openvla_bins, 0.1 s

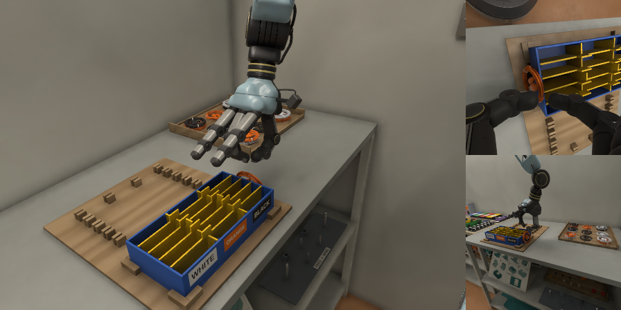R 37 12 728, -12 98 17, -71 3 -70, 12, tips 0 -19 158, 30 125 157, 0 16 160, -30 125 157. Base. Camera 1339, -5 -87 -49

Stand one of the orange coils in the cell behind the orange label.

127 129 127 135 119 125 20 128 128 128 128 128 128 128 128 128 128 128 128 128 128 128
